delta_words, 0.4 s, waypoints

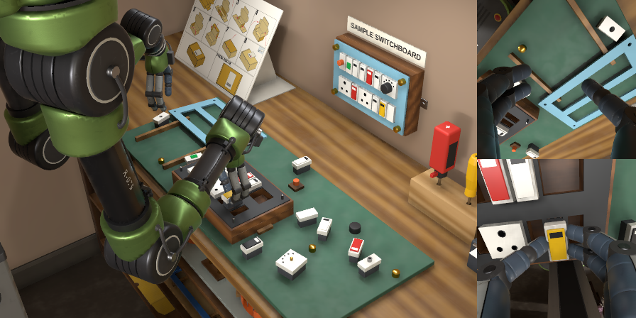R -67 914 1131, 3 100 -3, 54 -4 -84, 17, tips 0 -16 144, 12 17 146, -12 18 146. L -241 841 1436, 0 100 -1, 23 1 97, 56, tips 0 37 146, 12 -36 147, -12 -36 147. Base. Camera 1006, -3 59 81, 100 6 0

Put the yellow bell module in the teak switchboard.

R down 7 tipaway 0 close 15t500519492i500482493m500484494 L right 0 open 1t500500500i500499500m500500500 B500500500
